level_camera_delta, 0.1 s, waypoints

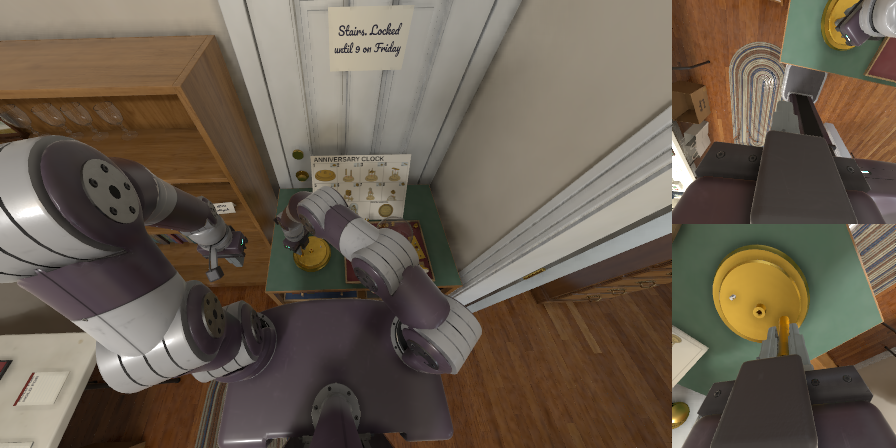R -155 818 401, 0 100 0, -47 0 -88, 17. L -277 576 248, 0 100 1, 100 0 4, 0. Base. Camera 900, -1 84 54, 100 1 0

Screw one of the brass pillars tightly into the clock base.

R500499500500505500491 L501500501499501500500 B500500500
